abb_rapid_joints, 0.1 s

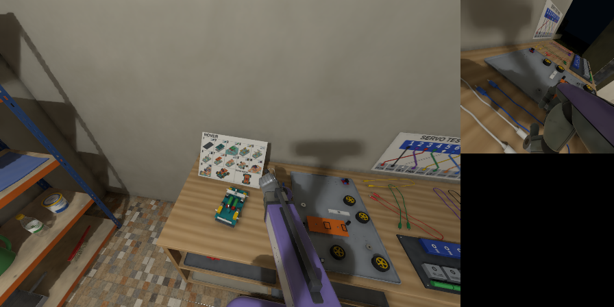R joints -11 79 40 -37 -73 106, 625 6 893, 20 7 -98, 15 -99 -4, 15, tips 17 24 104, 18 72 106, 7 36 86, -9 31 78, -18 32 70. Torso joints 691. Base. Camera 45 186 1680, 75 13 -65, 17 -99 0
MoveAbsJ [-11.3,79.0,39.6,-37.2,-73.2,106.1], vmax, fine, tool0;
g_MoveTo 14.9;
Set_thumb [17.1,24.1,103.6];
Set_index [17.5,72.1,105.5];
Set_middle [6.6,35.9,86.3];
Set_ring [-9.0,31.5,78.1];
Set_little [-18.4,32.0,69.8];
Set_torso [690.9];
Set_base [0.0,0.0,0.0];

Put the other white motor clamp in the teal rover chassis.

MoveAbsJ [-6.4,79.0,63.2,-37.5,-80.7,114.5], vmax, fine, tool0;
g_MoveTo 14.3;
Set_thumb [17.0,24.2,103.6];
Set_middle [6.6,35.9,85.7];
Set_ring [-9.0,31.2,77.1];
Set_little [-18.1,32.2,70.4];
Set_base [0.0,0.1,0.0];
